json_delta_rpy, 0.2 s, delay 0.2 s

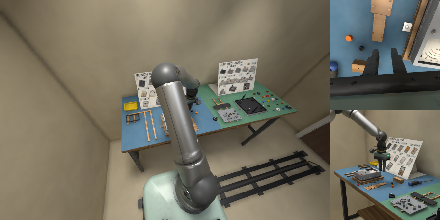R 518 -179 98, -1 0 -100, -25 97 0, 24. Base. Head -14 48. Camera 9 131 727, 64 -16 -75, -24 -97 0

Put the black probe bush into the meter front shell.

{"arm": {"position": {"x": 9.0, "y": -17.7, "z": -20.0}, "rotation": {"roll": -0.2, "pitch": 0.0, "yaw": 7.1}}}
